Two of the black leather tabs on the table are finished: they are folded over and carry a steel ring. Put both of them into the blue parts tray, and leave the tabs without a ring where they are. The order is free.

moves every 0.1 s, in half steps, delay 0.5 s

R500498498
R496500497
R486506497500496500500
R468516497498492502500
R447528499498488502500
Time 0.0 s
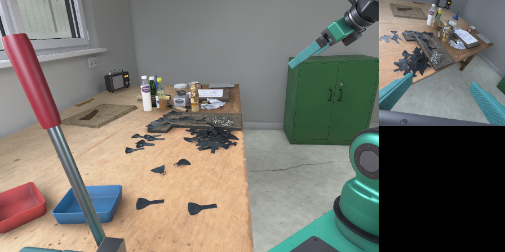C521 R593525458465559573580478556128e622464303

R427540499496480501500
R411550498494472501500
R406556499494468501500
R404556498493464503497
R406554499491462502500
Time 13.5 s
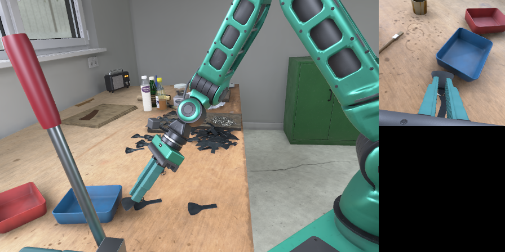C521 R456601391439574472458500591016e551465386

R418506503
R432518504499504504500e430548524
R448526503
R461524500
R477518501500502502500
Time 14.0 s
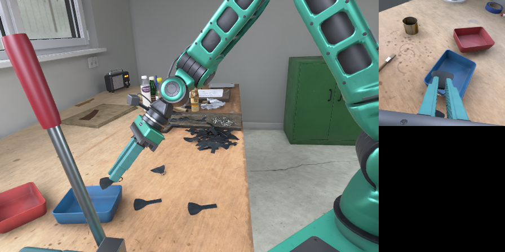C521 R439588392436572473462500592016e550464383

R488512499
hold
R500500498
hold
hold
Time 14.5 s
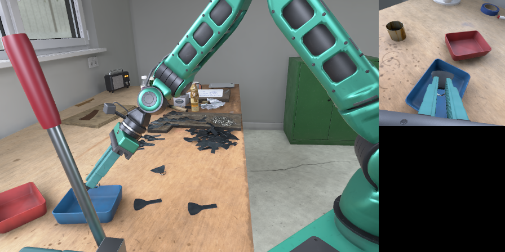C521 R425594393435571474464500593016e540471385

R500506498
R500518498
R500532498
R498540498
R495540497502500500500
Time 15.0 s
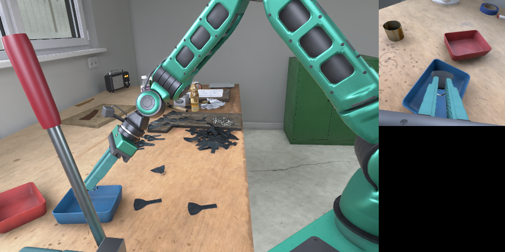C521 R425595393434571474464500593016e539472386

R489530496
R482520490
R474516488
R474516488
R482518490
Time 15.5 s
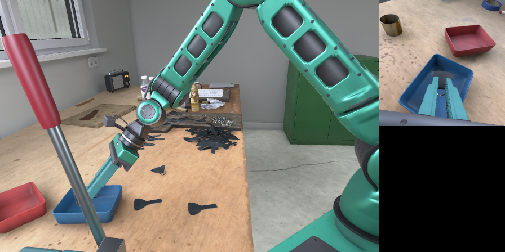C521 R424604393434571474464500593016e534476388

R489514492
R497508495500500500514
R500502498
hold
hold
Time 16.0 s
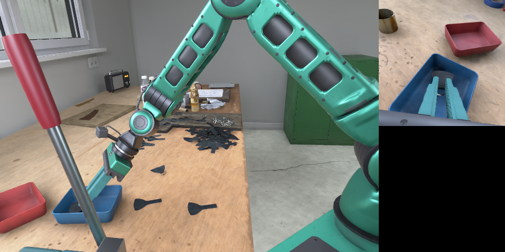C521 R419609391434571475464500593016e529481388

hold
hold
hold
hold
R502488498
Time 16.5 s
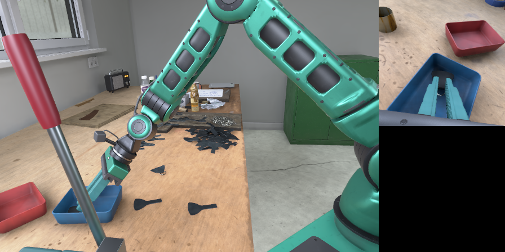C521 R418611391434571475464500593030e528482388

R504476501
R509454504e508494502
R517438508500502500500
R536428516500508500500
R554430534500516500504
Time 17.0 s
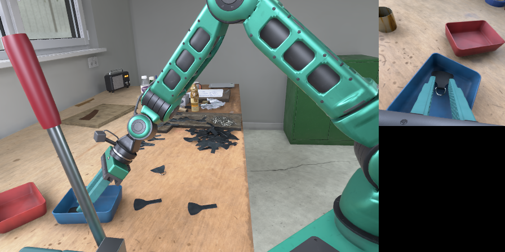C521 R418610391434571475464500593030e528481388

R570440545500524498500
R579452553500530498513
R582466556500534498500
R582476556500534498510
R578484555502536498500
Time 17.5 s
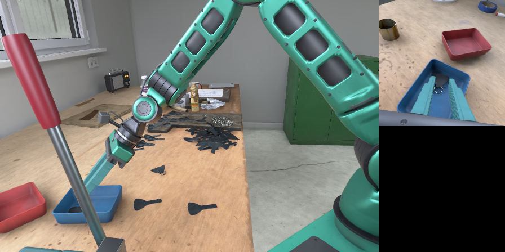C521 R425595395433571479469500595030e540471385

R578490557502536498505
R576496557501536496500
R578500559499536496500
R579506562500536498500e504498499
R578514565500534498500
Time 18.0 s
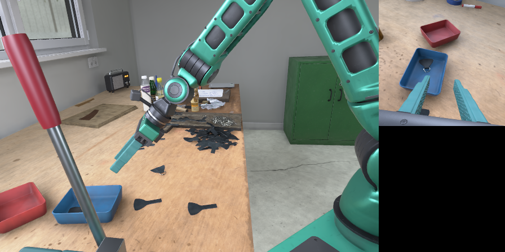C521 R446587411430572500499500600053e559459379

R574524565500532498500
R561532560500526498500
R540538545500518498500
R522538533500512498500
R507530518
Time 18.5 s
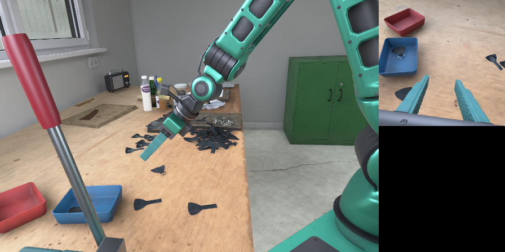C521 R467588427435573521531500595058e568455375

R498520508
hold
hold
hold
hold
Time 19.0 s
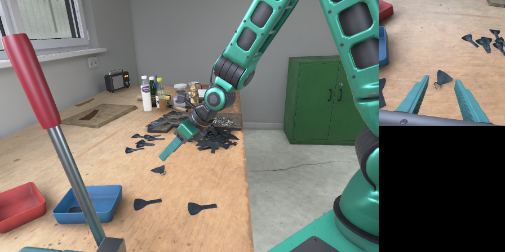C521 R476597439440574530545500589058e563457379

R494506501
R487518505
R478528510500498500500
R473532513
R477534512500498502500
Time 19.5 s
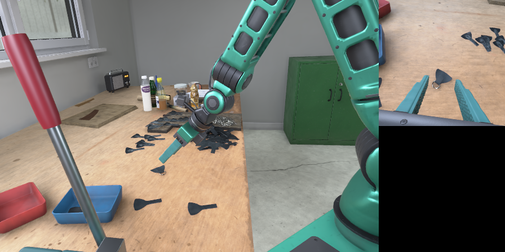C521 R476599439440574531545500589058e562458380

R482532507
R491526504
R496522501
R498514502
R498508500
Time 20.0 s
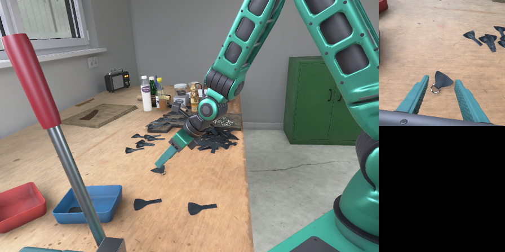C521 R470607442439574529544500590058e553463385

hold
hold
R500496498502500500460
R500496498502500500460
R500498498500500500460
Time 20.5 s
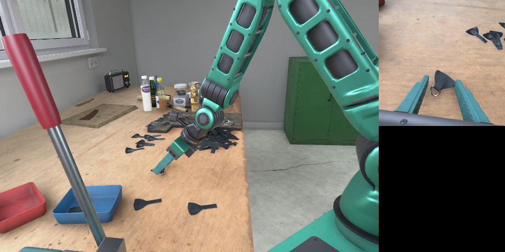C521 R468612443439573529544500590058e548467388

hold
R500498498500500500460
R502496498500500500475
hold
R500498498
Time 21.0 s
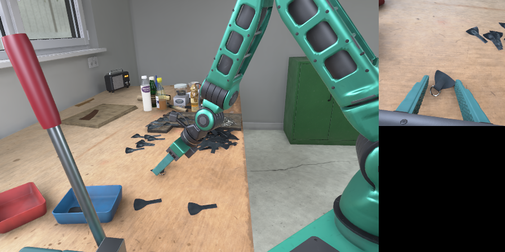C521 R468612443439573530544500590056e548467388

hold
hold
hold
hold
R500490498
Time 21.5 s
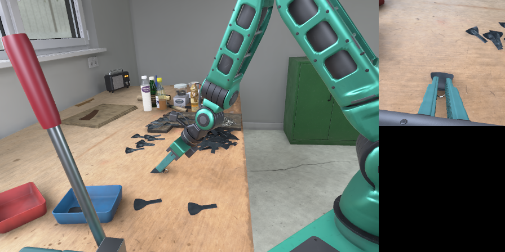C521 R468612443439573530544500590015e548467388

R500478498
R499456496500498500500
R494438489500496500500
R483424474500492500500
R470420457502486500500
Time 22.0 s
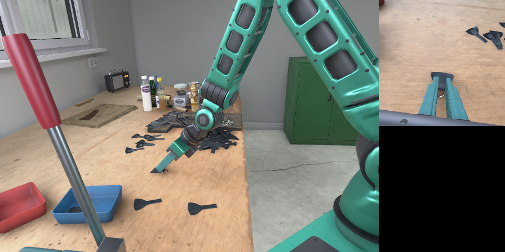C521 R468611443439573530544500590015e548467388

R456430438502480500500e511490478
R442446418500476502500
R435468409500474502500
R434482404502472502500
R430496404502472502500
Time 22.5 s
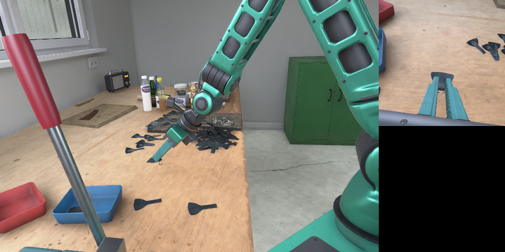C521 R465596438437573526538500592015e559459381

R432508406500472502500
R440516416500476502500
R452520429500484502500
R461520443500490502500
R471520455500492502500
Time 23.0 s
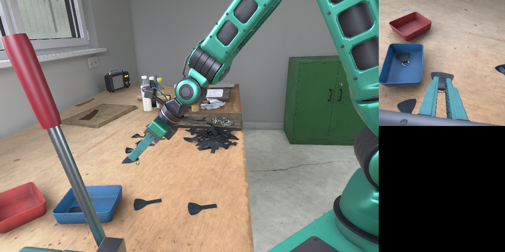C521 R448588415432572511515499599015e559458375

R481514472e456526507
R490510481
R496504489
hold
hold
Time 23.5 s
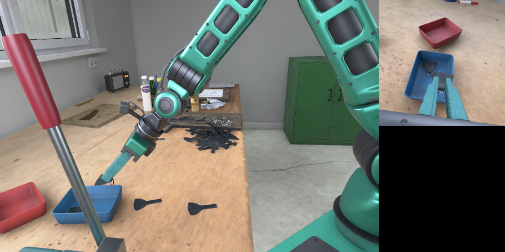C521 R436593398430572501501499600015e549463375

hold
R500506498
R500516498
R499532496
R497540495
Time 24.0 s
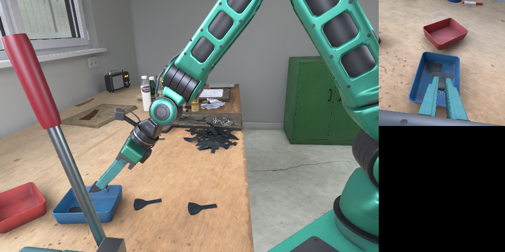C521 R434595396430571500500500600015e547464374

R493540494
R489530496
R478522495
R472516496
R474514497
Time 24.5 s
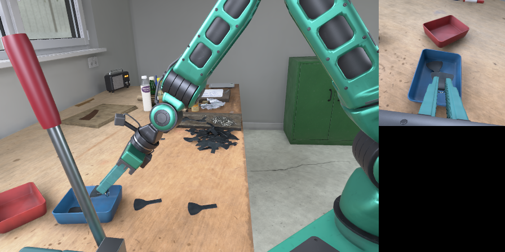C521 R433602395430571500500500600015e542467375

R482516498
R492516498
R496510497500500500514
hold
R500502498
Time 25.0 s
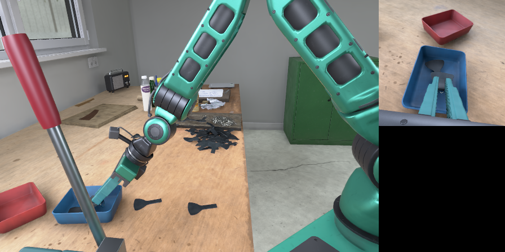C521 R428608395430571500500500600015e535472376

R500500498500500498500
hold
hold
hold
R502486498
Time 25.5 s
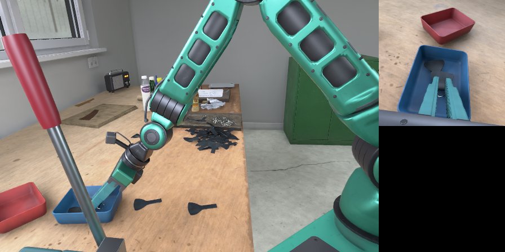C521 R426610395430571500500500600029e533474377

R505470497
R509446498
R515428499500500500525
R525412499
R533408497500500500540
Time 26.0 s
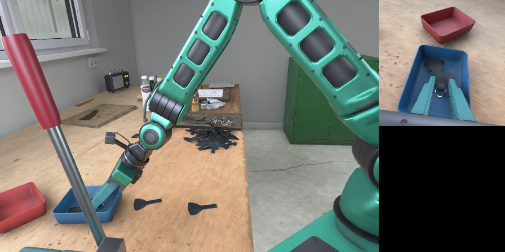C521 R426610395430572500500500600029e534473377

R537420498500500500540e549472492
R537440498500500500522
R527462496
R517478497
R509490498
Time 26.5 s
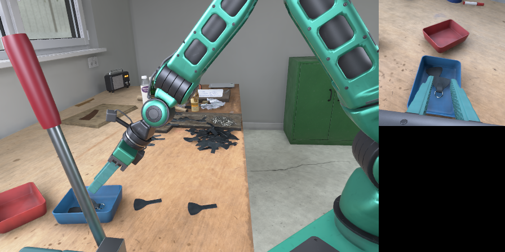C521 R431591395430572500500500600068e549463374

hold
hold
hold
hold
hold
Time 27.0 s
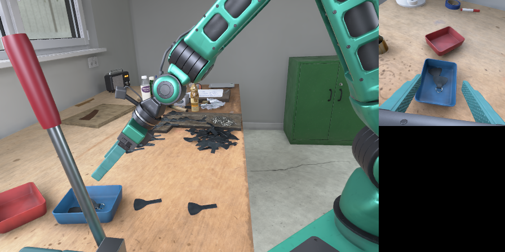C521 R438582395430572500500500600090e558458371

hold
hold
hold
hold
hold
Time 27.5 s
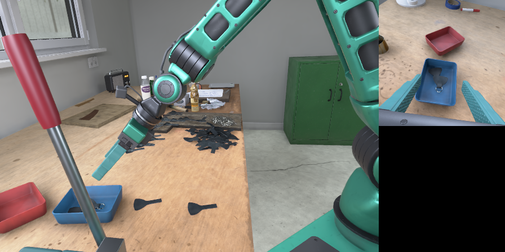C521 R438582395430572500500500600090e558458371

hold
hold
hold
hold
hold
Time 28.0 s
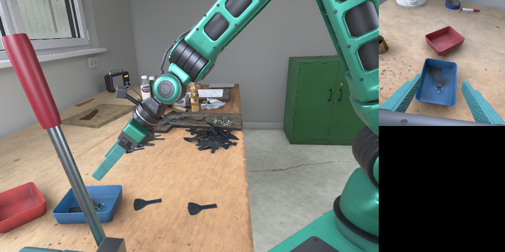C521 R438582395430572500500500600090e558458371

hold
hold
hold
hold
hold
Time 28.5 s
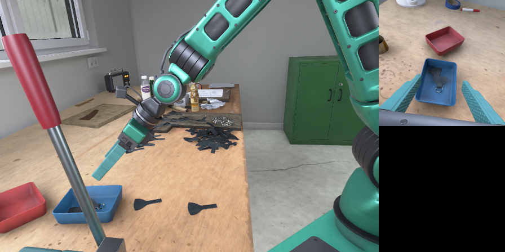C521 R438582395430572500500500600090e558458371

done
